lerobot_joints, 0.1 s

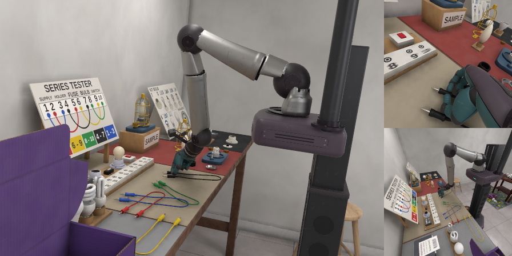R joints -5 73 -13 115 25 -41 55, 473 -122 0, 33 13 -93, 37 -93 0, 1, tips 18 35 106, 18 57 108, 6 43 68, -10 41 60, -22 40 55. Torso joints 810. Base. Camera 14 1291 506, 26 -94 -21, -95 -29 9
{"j1.pos": -4.7, "j2.pos": 73.1, "j3.pos": -13.4, "j4.pos": 115.0, "j5.pos": 25.4, "j6.pos": -40.8, "j7.pos": 55.1, "grip.pos": 1, "thumb_x.pos": 18.0, "thumb_y.pos": 34.7, "thumb_z.pos": 106.0, "index_x.pos": 18.3, "index_y.pos": 57.4, "index_z.pos": 108.3, "middle_x.pos": 6.3, "middle_y.pos": 43.5, "middle_z.pos": 68.2, "ring_x.pos": -9.7, "ring_y.pos": 41.4, "ring_z.pos": 60.4, "little_x.pos": -21.6, "little_y.pos": 40.0, "little_z.pos": 54.9, "t1.pos": 809.6, "forward.pos": 0.0, "left.pos": 0.0, "turn_left.pos": 0.0}

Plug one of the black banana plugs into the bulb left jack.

{"j1.pos": -4.7, "j2.pos": 73.2, "j3.pos": -13.3, "j4.pos": 114.9, "j5.pos": 25.4, "j6.pos": -40.8, "j7.pos": 55.1, "grip.pos": 0, "thumb_x.pos": 19.0, "thumb_y.pos": 43.7, "thumb_z.pos": 101.9, "index_x.pos": 20.3, "index_y.pos": 48.4, "index_z.pos": 103.3, "middle_x.pos": 6.3, "middle_y.pos": 44.5, "middle_z.pos": 66.2, "ring_x.pos": -10.5, "ring_y.pos": 41.7, "ring_z.pos": 59.4, "little_x.pos": -21.6, "little_y.pos": 41.0, "little_z.pos": 53.9, "t1.pos": 809.4, "forward.pos": 0.0, "left.pos": 0.2, "turn_left.pos": 0.0}
